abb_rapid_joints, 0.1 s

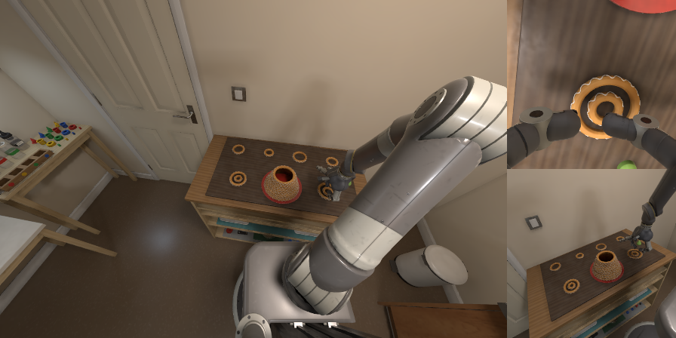R joints 46 30 15 125 -13 23 -33, 466 -232 110, 15 0 -99, 99 2 15, 18, tips 0 -22 158, 30 125 157, 0 20 160, -30 119 162. Torso joints 861. Base. Camera 14 156 872, 61 0 -79, 0 -100 0
MoveAbsJ [46.1,29.5,15.3,124.7,-13.1,22.5,-33.1], vmax, fine, tool0;
g_MoveTo 18.1;
Set_thumb [0.0,-21.9,157.9];
Set_index [30.3,124.6,157.1];
Set_middle [0.0,19.5,160.2];
Set_ring [-30.3,118.6,162.4];
Set_torso [860.6];
Set_base [0.0,0.0,0.0];

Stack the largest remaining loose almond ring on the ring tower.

MoveAbsJ [48.4,34.0,14.1,122.1,-13.9,20.4,-35.0], vmax, fine, tool0;
g_MoveTo 18.4;
Set_thumb [0.0,-22.2,158.0];
Set_index [30.3,124.7,157.4];
Set_middle [0.0,20.2,160.2];
Set_ring [-30.3,123.6,158.4];
Set_base [0.1,0.0,0.0];
